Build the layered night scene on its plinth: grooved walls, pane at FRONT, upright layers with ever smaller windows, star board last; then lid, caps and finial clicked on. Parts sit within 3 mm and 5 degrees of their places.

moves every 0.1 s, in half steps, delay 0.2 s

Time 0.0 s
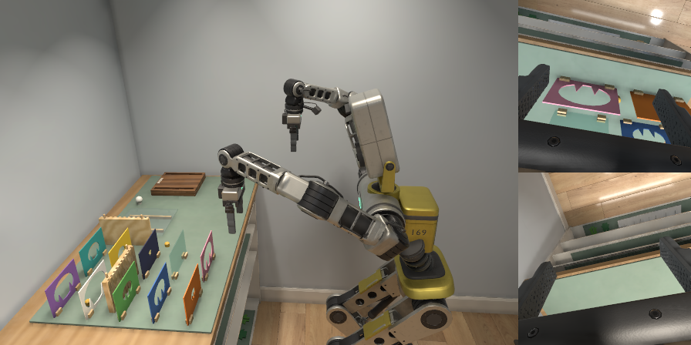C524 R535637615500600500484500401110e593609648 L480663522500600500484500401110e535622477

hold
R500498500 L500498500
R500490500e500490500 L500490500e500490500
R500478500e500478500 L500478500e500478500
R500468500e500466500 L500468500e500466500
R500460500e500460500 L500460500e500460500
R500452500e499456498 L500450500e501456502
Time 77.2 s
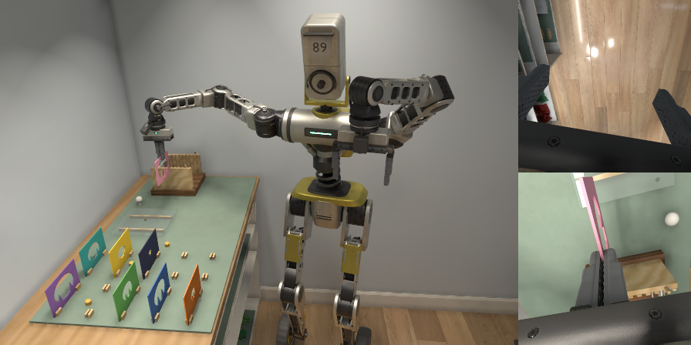C524 R401654640500600495401500514002e464602676 L561609474500600500592500461110e617568516

R483486608500500500500
R486486609e510506506
R488488609499500502500
R490490608
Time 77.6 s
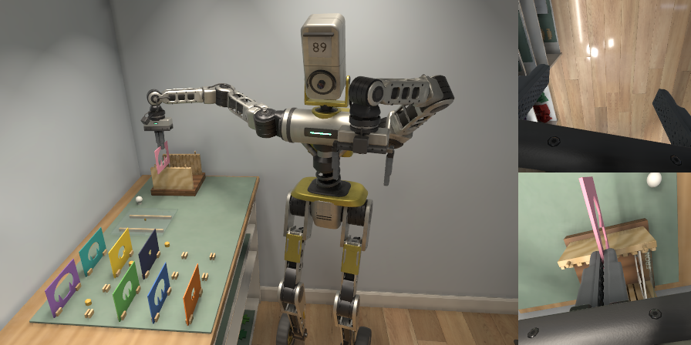C524 R397651664500600494401501514002e467601679 L561609474500600500592500461110e617568516

R491494604500500500500
R490500594
R492508570
R495518543
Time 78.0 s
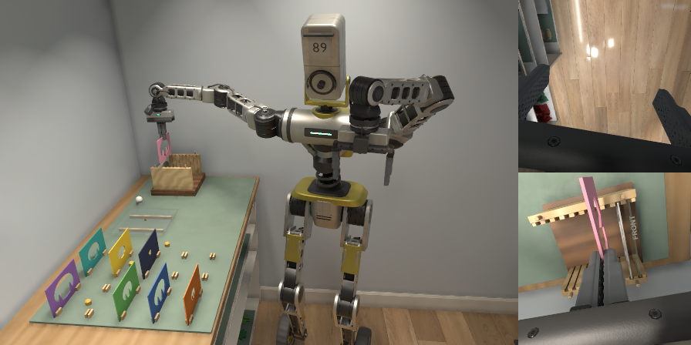C524 R394649686499600493401500514002e466602678 L561609474500600500592500461110e617568516

R497518519
hold
hold
hold
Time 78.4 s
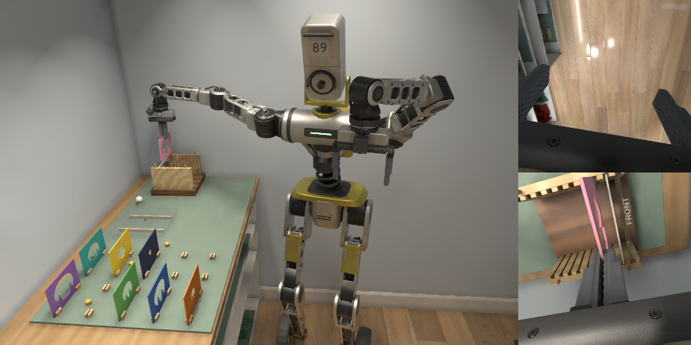C524 R394652695499600493401500514002e462604675 L561609474500600500592500461110e617568516

hold
R499510498498500501500
R497520497
R497520497
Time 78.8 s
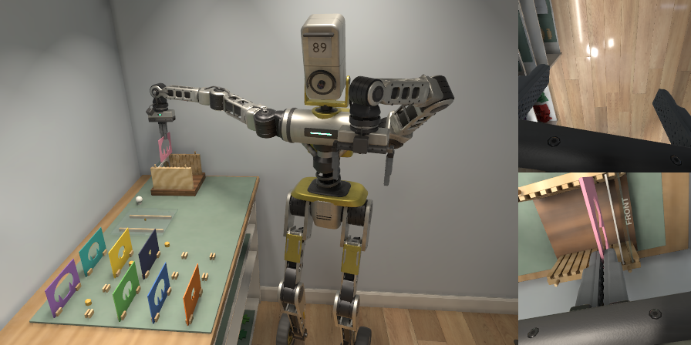C524 R393652694499600493401500514002e462604675 L561609474500600500592500461110e617568516

R499514498
R501510504
R502510506
R501514502502500499500
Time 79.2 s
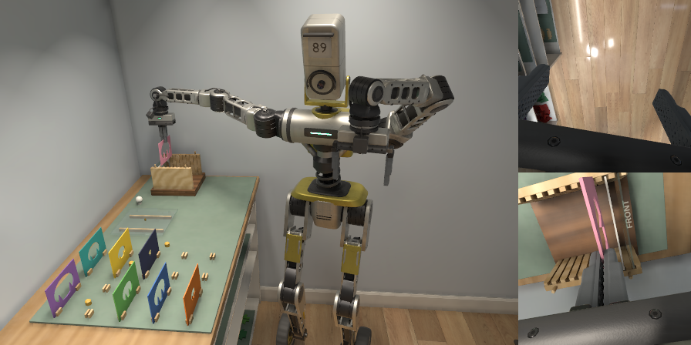C524 R393656694499600493401500514002e462606675 L561609474500600500592500461110e617568516

R499520498504500499500
R498536494506500498500
R498552492508500498500
R500568492506500500500
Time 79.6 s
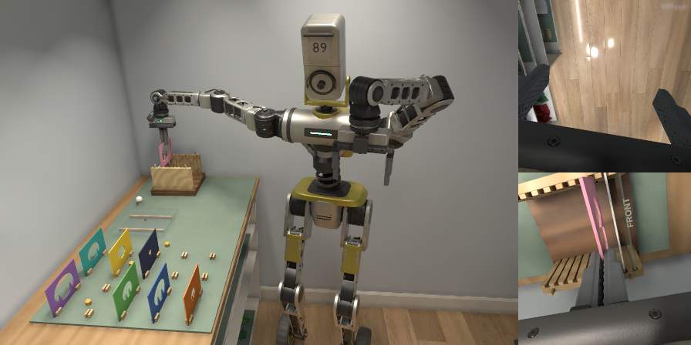C524 R393660694499600495401500514002e462607676 L561609474500600500592500461110e617568516

R500576494506500500500
R499570498e498534501
R499558498e495534497 Le498502501
R500540500
